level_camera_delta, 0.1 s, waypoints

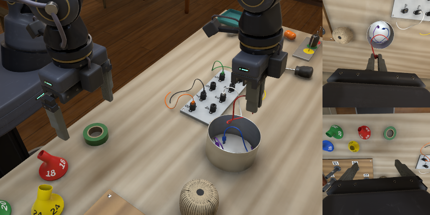R -143 388 408, 0 100 0, 54 0 84, 110. L 176 393 436, 11 99 -8, 60 0 80, 9. Camera 578, -1 68 73, 100 1 0

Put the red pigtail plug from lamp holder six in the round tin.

R500500500500500500500 L499524500500500500491
